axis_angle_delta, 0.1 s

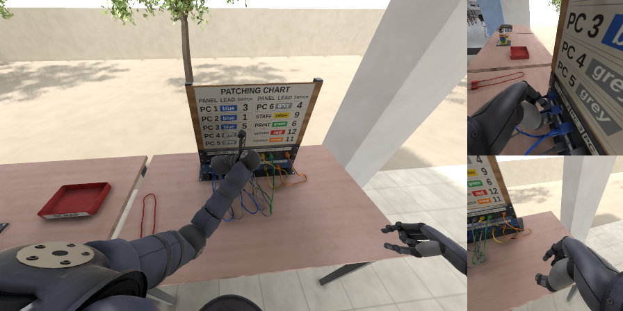R 444 -332 995, 9 64 -77, 99 -14 0, 17, tips 15 24 124, 15 70 125, 6 43 74, -10 40 66, -21 39 60. L 591 261 966, 59 28 -76, 43 -90 0, 0, tips 15 -38 124, 17 -56 126, 6 -44 67, -10 -40 59, -21 -40 53. Base. Head 20 42. Camera 128 28 1471, 70 25 -67, 34 -94 0

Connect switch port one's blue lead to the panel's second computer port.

right position: 0.0 0.0 0.0; gripper: 1.7; thumb: 0.0 0.0 0.0; index: 0.0 0.0 0.0; middle: 0.0 0.0 0.0; ring: 0.0 0.0 0.0; little: 0.0 0.0 0.0
left position: 0.4 0.0 0.0; rotation: -0.03 0.05 -1.00 0.1; thumb: 0.1 -1.1 -0.3; index: 0.2 1.2 -0.4; middle: 0.0 0.0 -0.1; ring: 0.0 -0.1 -0.2; little: 0.0 0.0 -0.1
base: 0.0 0.0 0.0
